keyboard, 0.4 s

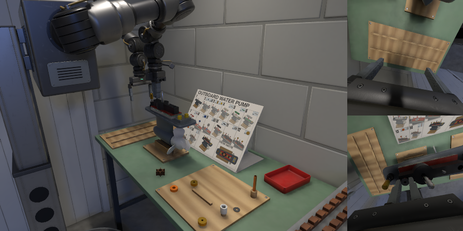R -92 285 1107, 0 100 0, 56 0 -83, 21. L -197 347 1312, 0 100 0, -82 0 -57, 110. Base. Camera 560, -1 34 94, 100 3 0

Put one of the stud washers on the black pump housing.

R> d1 f9 x8
